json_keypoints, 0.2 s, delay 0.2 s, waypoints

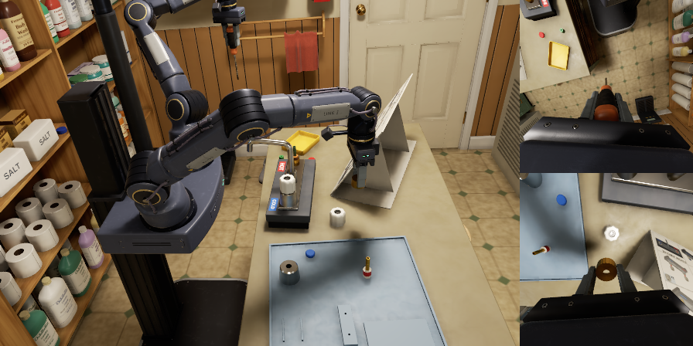R 598 -91 172, -1 0 -100, -14 99 0, 38. L 189 490 381, 0 -1 -100, -94 34 -1, 29. Base. Camera 488 -1055 867, -13 81 -57, 99 10 -10
{"right": {"points": [598.9, -91.5, 291.9, 602.3, -119.8, 171.8, 594.0, -62.7, 172.0]}, "left": {"points": [188.5, 491.1, 501.0, 165.9, 498.5, 380.9, 211.9, 482.0, 381.2]}, "base": [0.0, 0.0, 0.000]}

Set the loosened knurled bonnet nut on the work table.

{"right": {"points": [606.9, -102.3, 191.3, 605.9, -126.3, 71.3, 608.3, -78.4, 71.3]}, "left": {"points": [189.1, 490.8, 501.1, 179.4, 493.9, 381.1, 198.3, 487.3, 381.0]}, "base": [-0.2, 1.0, 0.000]}
